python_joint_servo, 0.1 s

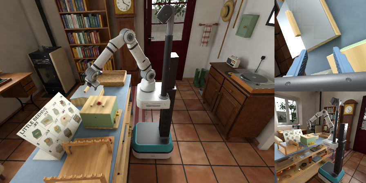R joints -33 23 108 -42 57 -4, 549 164 1075, 32 -46 -83, -80 33 -50, 50. Torso joints 545. Base. Camera 105 1107 1647, 5 -83 -55, -100 -3 -4
arm.servo_j([-0.569, 0.395, 1.878, -0.738, 0.991, -0.067])
arm.gripper.move(0.050)
torso.move(0.545)
base.move(0.000, 0.000, 0.000)

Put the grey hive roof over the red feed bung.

arm.servo_j([-0.488, 0.425, 1.795, -0.584, 1.034, 0.018])
